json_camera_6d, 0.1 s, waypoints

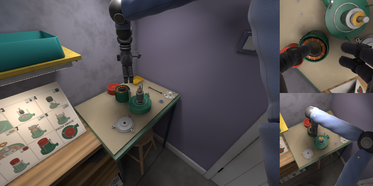R -76 -88 682, 0 80 60, 19 59 -79, 57, tips 0 -43 171, 15 36 164, -15 36 163. Base. Head -8 36. Camera 533, 0 -80 -60
{"arm": {"position": [-0.076, -0.088, 0.682], "rotation": [0.983, -0.111, 0.149, 0.186, 0.588, -0.787], "gripper": 0.057, "thumb": [0.000, -0.043, 0.171], "index": [0.015, 0.036, 0.164], "middle": [-0.015, 0.036, 0.163]}, "base": [0.000, 0.000, 0.000], "head": [-0.147, 0.632]}

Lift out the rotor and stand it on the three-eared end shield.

{"arm": {"position": [-0.063, -0.088, 0.671], "rotation": [0.982, -0.118, 0.147, 0.188, 0.582, -0.791], "gripper": 0.050, "thumb": [0.000, -0.037, 0.160], "index": [0.015, 0.034, 0.161], "middle": [-0.015, 0.034, 0.160]}, "base": [0.000, 0.000, 0.000], "head": [-0.145, 0.632]}
